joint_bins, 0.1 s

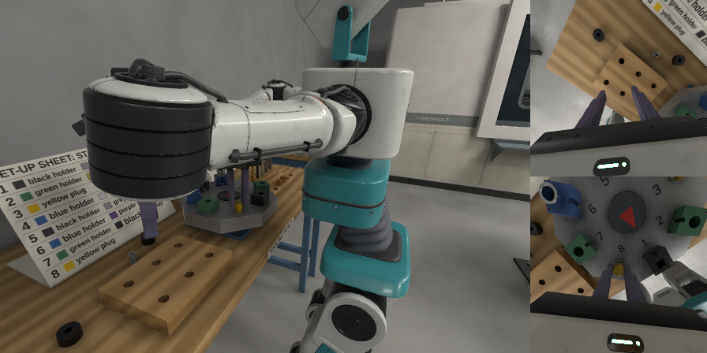R joints 92 3 -98 101 -89 82 -39, 338 64 114, 0 1 -100, -69 -73 0, 26. L joints 111 79 -103 121 -83 94 -92, 362 361 194, 0 0 -100, 73 -69 0, 60. Torso joints 380. Base. Camera -45 691 472, 40 -85 -35, -90 -43 2

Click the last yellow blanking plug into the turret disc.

128 128 128 128 128 128 128 0 128 128 128 128 128 128 128 119 128 128 128 128
